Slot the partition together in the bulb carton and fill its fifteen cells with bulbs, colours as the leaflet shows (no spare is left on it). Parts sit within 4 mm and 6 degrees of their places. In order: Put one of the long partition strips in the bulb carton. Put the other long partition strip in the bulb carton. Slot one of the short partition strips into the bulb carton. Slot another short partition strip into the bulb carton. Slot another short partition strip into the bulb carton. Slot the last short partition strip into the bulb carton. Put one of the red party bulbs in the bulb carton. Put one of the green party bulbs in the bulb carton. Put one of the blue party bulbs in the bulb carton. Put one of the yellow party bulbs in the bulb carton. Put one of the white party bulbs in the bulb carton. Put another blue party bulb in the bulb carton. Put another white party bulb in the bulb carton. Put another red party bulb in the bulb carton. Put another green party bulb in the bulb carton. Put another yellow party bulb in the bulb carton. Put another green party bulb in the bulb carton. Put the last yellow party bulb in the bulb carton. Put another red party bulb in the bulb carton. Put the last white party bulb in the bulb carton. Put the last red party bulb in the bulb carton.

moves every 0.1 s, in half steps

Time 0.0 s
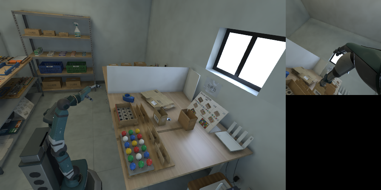C531 R423639475550554568541416537096t515488623i521606624m504606625e373721409

hold
R500498500
R500490500e500490500
R500480500e498480498
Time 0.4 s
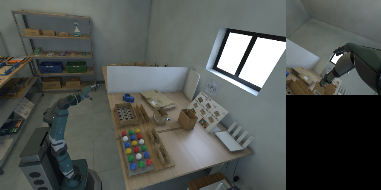C531 R423637475550554568541416537096t515488623i521606624m504606625e374720410

R500470498e496470496
R500462500e498462498
R500454500e506456505
R500446500e518454522
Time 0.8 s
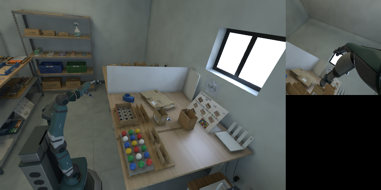C531 R423630475550554568541416537096t515488623i521606624m504606625e374713410

R500446500e523454528
R502454502e513456515
R500458500e502458502
R500460498e495458493
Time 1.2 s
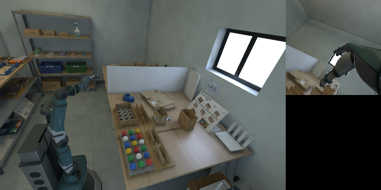C531 R423619475550554567541416537096t515488623i521606624m504606625e377703414

R500458498e498458498
R500458500e496458496
R502458502e498458498
R498456500e502456502
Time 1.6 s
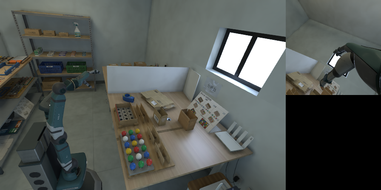C531 R423610475550554568541416537096t515488623i521606624m504606625e377694413

R500458500e500458500
R500460500e495458493
R500458498e496458496
R500456500e502458502
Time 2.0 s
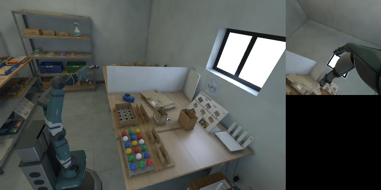C531 R423601475550554567541416537096t515488623i521606624m504606625e376685413

R500456500e504458504
R500456500e502458502
R500458500e498458498
R500460500e495458493
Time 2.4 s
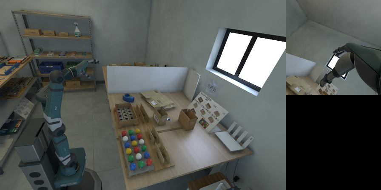C531 R423592475550554568541416537096t515488623i521606624m504606625e377676414

R500460500e496458496
R500456500e502458502
R502458500e498458498
R500458500e498458498
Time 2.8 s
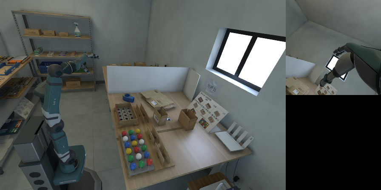C531 R423583475550554567541416537096t515488623i521606624m504606625e376667413

R500462500e491460489
R500468500e478460474
R500478498e480472476
R498488498e491486489
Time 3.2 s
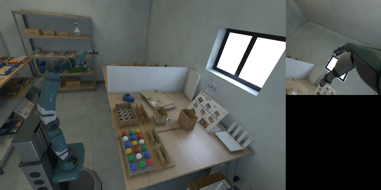C531 R423577475550554568541416536096t515488623i521606624m504606625e373659409

hold
hold
hold
R502498500
R500490500e502490502
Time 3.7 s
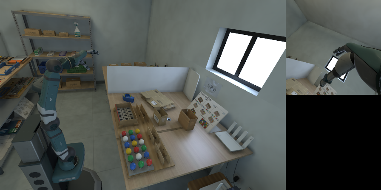C531 R423577475550554568541416537096t515488623i521606624m504606625e373659409

R500480500e500480500
R500470500e498470498
R500462500e500462500
R500452500e507456509
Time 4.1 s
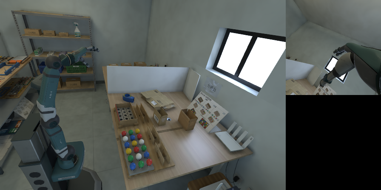C531 R423571475550554568541416537096t515488623i521606624m504606625e374653410

R500446498e518452522
R500448500e516454520
R500452500e511456513
R500454500e504456504
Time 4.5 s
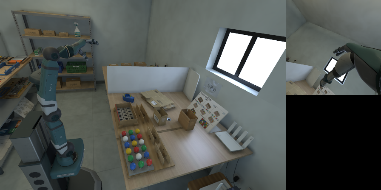C531 R423560475550554568541416537096t515488623i521606624m504606625e377643413

R500456500e500456500
R500456500e500456500
R500458500e495458493
R500458500e496458496
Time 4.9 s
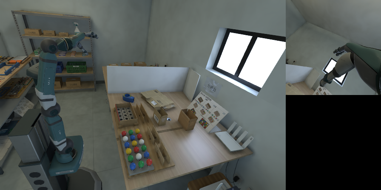C531 R423551475550554568541416537096t515488623i521606624m504606625e377634413

R500456500e504458504
R500456500e502458502
R502458500e500458500
R498458498e496458496
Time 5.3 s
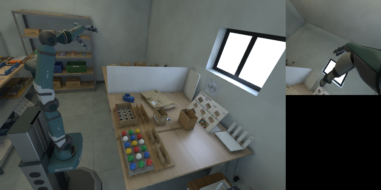C531 R423542475550554568541416537096t515488623i521606624m504606625e377625413

R500458500e500458500
R502458500e502458502
R502460500e496458496
R500458500e498458498
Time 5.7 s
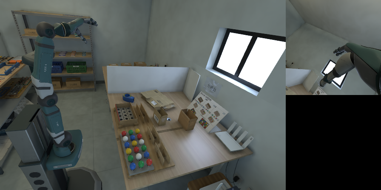C531 R423533475550554567541416537096t515488623i521606624m504606625e377616413

R498458498e498458498
R500458500e500458500
R500458500e500458500
R500458500e500458498
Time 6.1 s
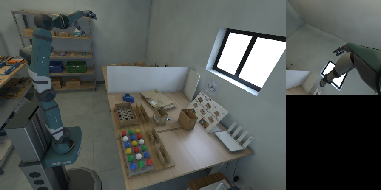C531 R423524475550554568541416537096t515488623i521606624m504606625e377607413

R500458500e498458498
R500462500e489458487
R500470500e475460472
R500480498e482474478
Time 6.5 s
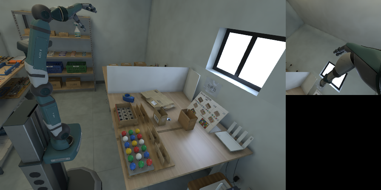C531 R423516475550554567541416537096t515488623i521606624m504606625e374599410

R500488498e495488493
hold
R502500502
hold
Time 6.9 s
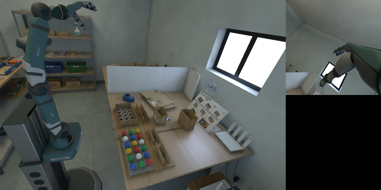C531 R423515475550554567541416537096t515488623i521606624m504606625e373597409

hold
hold
E510506
E533520
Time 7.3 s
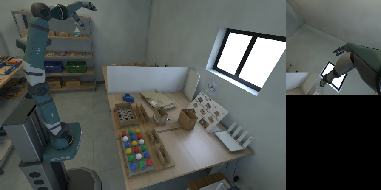C531 R423515475550554568541416537096t515488623i521606624m504606625e373597409

E565539
E598560
E626577
E644588
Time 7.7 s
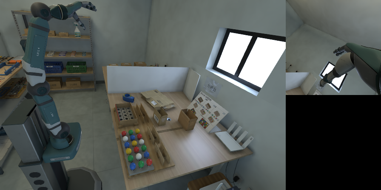C531 R423515475550554568541416537096t515488623i521606624m504606625e373597409

E651592
E646589
E630580
E604563
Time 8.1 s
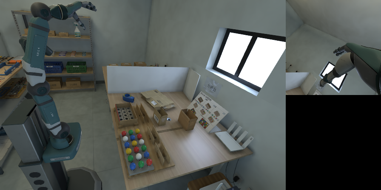C531 R423515475550554568541416537096t515488623i521606624m504606625e373597409

E569542
hold
hold
hold
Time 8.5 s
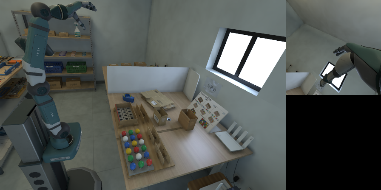C531 R423515475550554568541416537096t515488623i521606624m504606625e373597409

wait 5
Ri501500500
Ri502500500m501500500
Rm502500500
Rm502500500
hold
Ri501500500
hold
hold
B500500499
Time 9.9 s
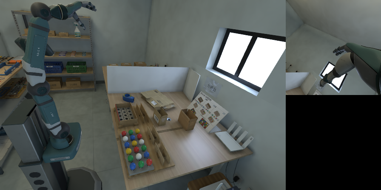C531 R423515475550554568541416537096t515488623i524605624m506606625e373597409

B500500495
B500500489
B500500482
B500500476
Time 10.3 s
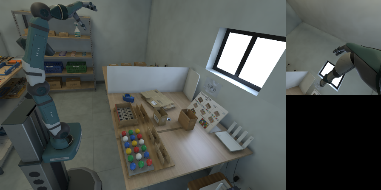C531 R425515473553554566542416535096t515488623i524605624m506606625e373597409

B500500471
B500500466
B500500461
B500500456
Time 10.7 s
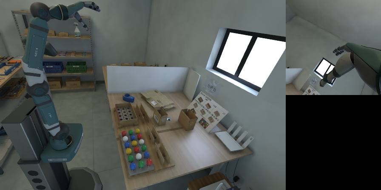C531 R431515466559554560545416530096t515488623i524605624m506606625e373597408

B500500451
B500500446
B500500442
R501500497 B500500438
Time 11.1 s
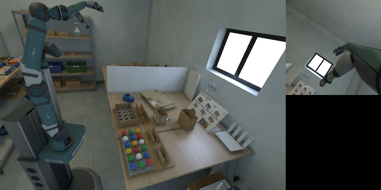C531 R439515455568554549550416523096t515488623i524605624m506606625e372597407

B500500434
B500500430
R500500500500500500500 B500500427
B500500424
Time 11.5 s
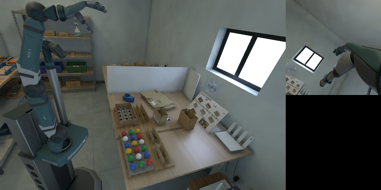C531 R446515438577554534553416512096t515488623i524605624m506606625e370597406

B500500421
B500500418
B500500416
R501500498 B500500414
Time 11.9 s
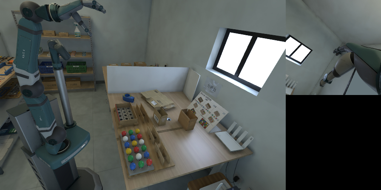C531 R449515418583554514555416499096t515488623i524605624m506606625e368597405

B500500413
B500500412
B500500412
B500500411
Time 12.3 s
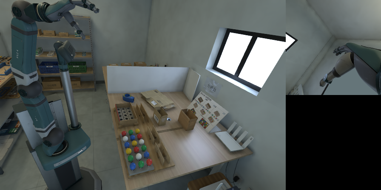C531 R448515396584554492552416484096t515488623i524605624m506606625e366597405

B500500411
B500500412
B500500413
B500500414
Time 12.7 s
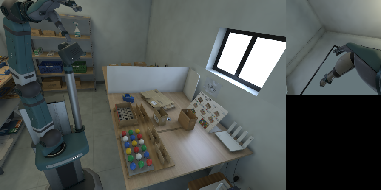C531 R440515376579554471547416471096t515488623i524605624m506606625e363597405

B500500416
B500500418
B500500421
B500500423
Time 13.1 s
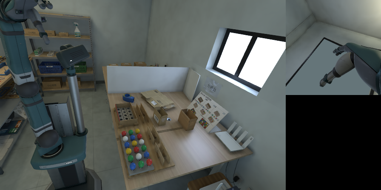C531 R429515359570554453539416461096t515488623i524605624m506606625e361597406

B500500426
B500500429
B500500433
B500500437
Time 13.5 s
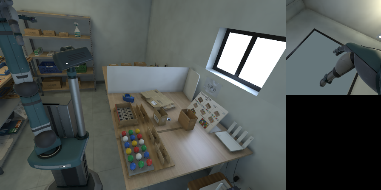C531 R417515347559554440530416454096t515488623i524605624m506606625e360597407

B500500442
B500500446
B500500451
B500500455
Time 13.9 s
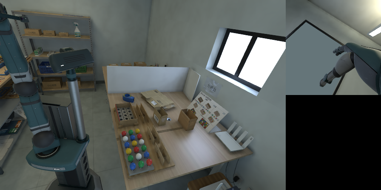C531 R406515340549554431522416450096t515488623i524605624m506606625e359597408

B500500460
R501500502 B500500465
B500500471
B500500477
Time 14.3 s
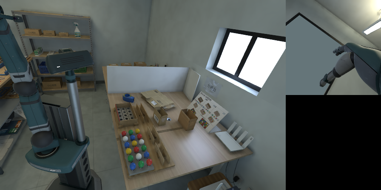C531 R398515336542554427517416448096t515488623i524605624m506606625e358597408

B500500482
B500500488
B500500493
B498500499
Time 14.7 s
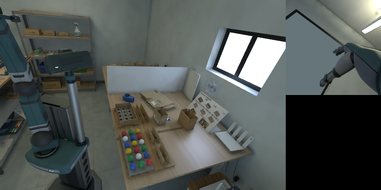C531 R396515335540554426516416448096t515488623i524605624m506606625e358597409

B492500506
B482500513
B472499520
B463499525
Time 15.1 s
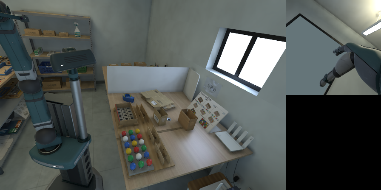C531 R401515345543554428518416448096t515488623i524605624m506606625e359597415

R501498504500500500500 B455499530
B447498534
B441498539
B436498542
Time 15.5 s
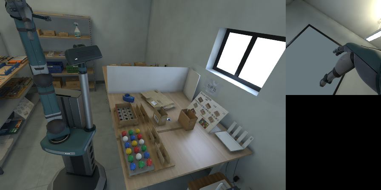C531 R412515372550554432523416450096t515488623i524605624m506606625e363597435

B433497544
B430497547
B429497546
B430497546
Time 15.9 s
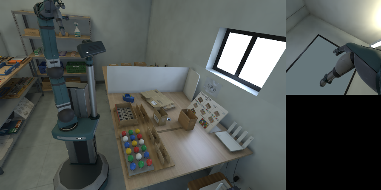C531 R422515409559554440530416454096t515488623i524605624m506606625e364597464

B432497546
B435497543
B438497540
B444498536
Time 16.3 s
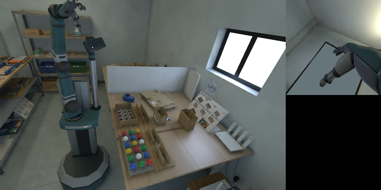C531 R426515443566554448536416458096t515488623i524605624m506606625e362597491

B451498531
B459499527
B467499521
B476499515
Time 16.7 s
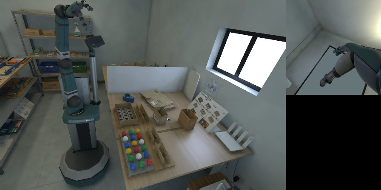C531 R426515464570554453539416461096t515488623i524605624m506606625e359597508

B486499509
hold
hold
hold
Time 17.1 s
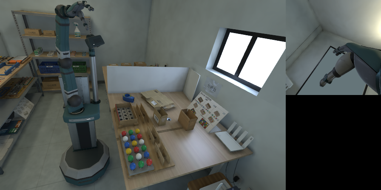C531 R426515465570554454539416461096t515488623i524605624m506606625e358597512

hold
hold
hold
R516510497500498500500t500502501i500497501m500498500 B500500500
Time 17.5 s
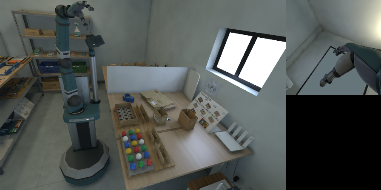C531 R427515466570554454539416462096t515488623i524605624m506606625e358597512

R534522495500494502500t500511501i500485501m500488500
R556536494503490504500t500512501
R574548493503486505500t500512501i500488500m500488500
R586558492503486505500t500509501i500490500m500488500
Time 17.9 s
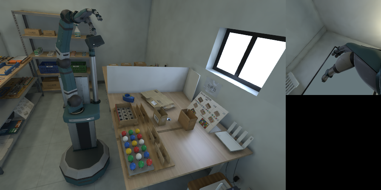C531 R440524464572557460545418464076t515501626i524590626m506593625e355598513

R593564495504486507500i500489500m500488500
R594566499504486507500t500502498i500489500m500488500
R594570501504486509500t500506499i500489500m500488500
R591572506504486509500t500508499i500488500m500488500
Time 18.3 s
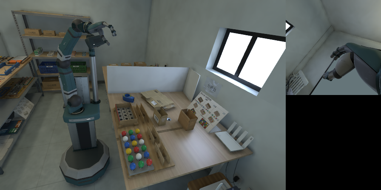C531 R459538464572562469553422466055t515507625i524576626m506578625e354597512

R589572508504486509500t500510500i500487500m500488500
R586574513504488511500t500511500i500494500m500488500
R583576515504488511500t500511500i500494500m500495500
R580580522504488511500t500511500m500495500
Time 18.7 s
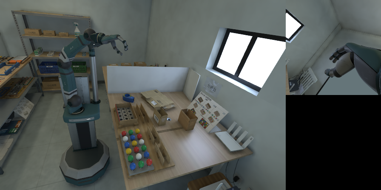C531 R477555467569569478562428469032t515519625i524566626m506566626e358597509

R577580527504488511500t500511500
R572582530503488514500t500502499i500497499m500497499
R569586535503488514500t501511497i499493498m500493497
R565588538503488514500t500503499i500498499m500499499
